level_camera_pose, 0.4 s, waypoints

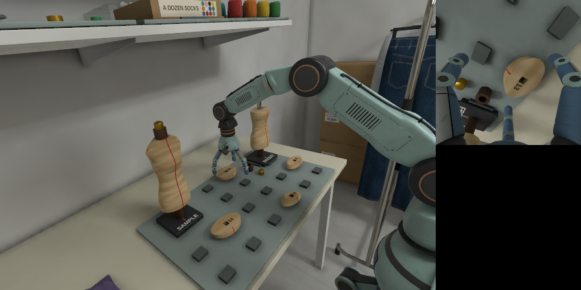R 7 496 849, 2 100 -2, -75 3 66, 138, tips 0 -77 147, 66 38 146, -66 38 147. Base. Camera 569, -4 41 91, 99 10 0
R502624462502600498425503566138t500500500i500500500m500500500 B500500500

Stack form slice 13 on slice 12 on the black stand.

R502631462503600498425504566129t500506500i494497500m505497500
